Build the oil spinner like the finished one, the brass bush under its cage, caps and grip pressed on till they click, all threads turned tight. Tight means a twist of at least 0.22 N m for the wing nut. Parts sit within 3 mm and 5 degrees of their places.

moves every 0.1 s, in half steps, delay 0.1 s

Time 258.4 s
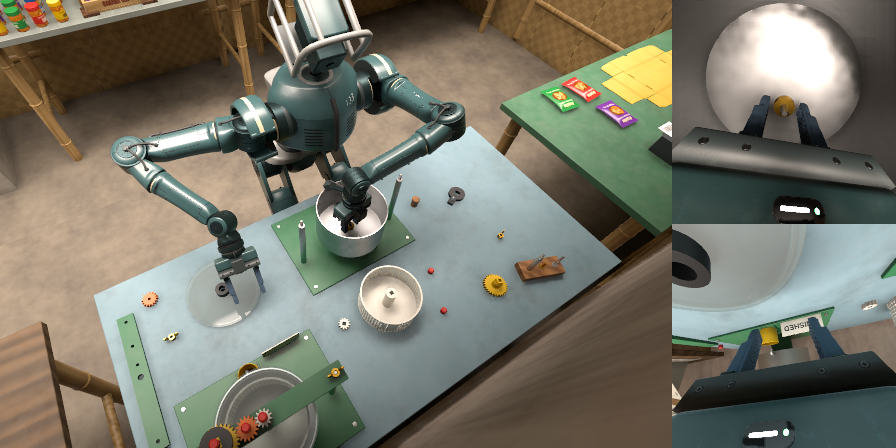C557 R456746351531570436590500544065e377687426 L525742410500600501573499569039e587668447

R565494479509498505500 L501424502
R586492472513498507500 L506398501500496500500
R601490470518498509500 L525390496503486503500
R607488468518498509497 L549402494505474506500
R609488466518498509500 L575440491508462509500
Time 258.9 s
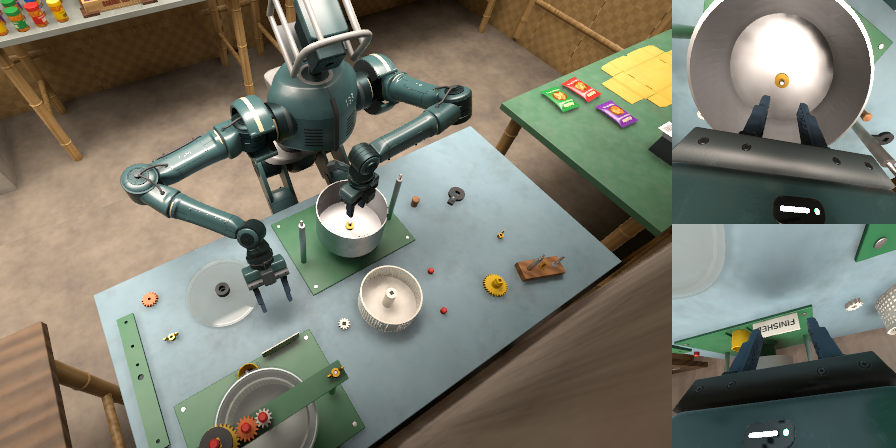C557 R478744344527579446589500545059e390688402 L529717410498600502568500574039e589658452

R609488469518498509500e612482413 L592478487510450512500e552502545
R612486474519496511500 L601500485510446515500
R615484480519496511497 L603506484507444515497
R613486494522496511500 L600510484507446515497
R615484505523496512496 L599508482504446515500
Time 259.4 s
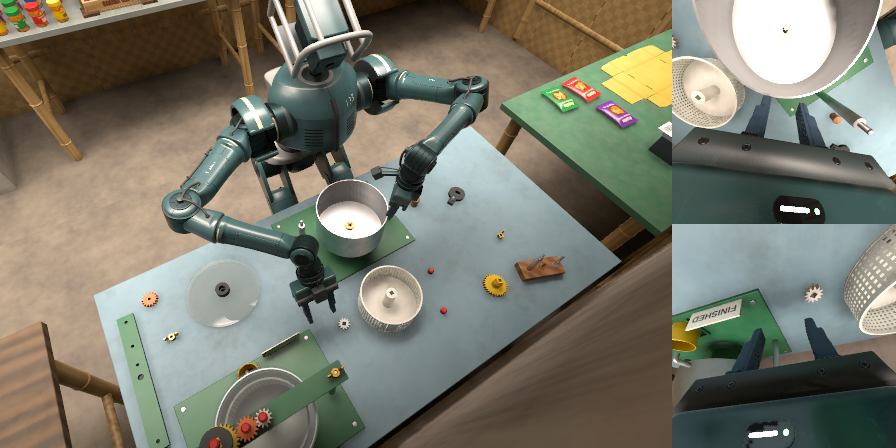C557 R509740337520590462588500547056e421684380 L554712405483598505525500597036e603660465

R612482521523498512500 L600508481501446514500
R608480536523498512500 L600508481500446516500
R604480547524496514500 L602508480498444517500e531518545
R599480553524496514497 L602506480495444517500
R585484552523496512500 L601506478493446513500
